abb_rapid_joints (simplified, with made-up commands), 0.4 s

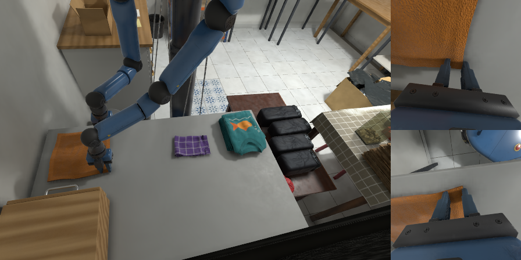R joints -4 -6 106 -1 -98 -35, 398 -199 15, 2 -1 -100, -62 78 -2, 28. L joints -32 39 41 -7 -76 66, 587 -64 16, 13 7 -99, -55 84 -2, 26. Torso joints 703. Base. Camera 810 394 900, -57 -15 -81, -39 92 10
T_ROB_R: MoveAbsJ [-3.5,-6.3,105.7,-0.9,-98.5,-35.0], v10, fine, tool0;
T_ROB_R: g_MoveTo 28.4;
T_ROB_L: MoveAbsJ [-31.6,38.9,41.1,-7.3,-75.9,66.3], v10, fine, tool0;
T_ROB_L: g_MoveTo 26.4;
Set_torso [702.7];
Set_base [0.0,0.0,0.0];

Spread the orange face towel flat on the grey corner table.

T_ROB_R: MoveAbsJ [-3.3,-5.8,104.8,-0.9,-98.7,-35.1], v10, fine, tool0;
T_ROB_R: g_MoveTo 24.6;
T_ROB_L: MoveAbsJ [-31.6,39.8,39.1,-7.4,-75.2,66.4], v20, fine, tool0;
T_ROB_L: g_MoveTo 20.3;
Set_base [-0.1,0.1,0.0];
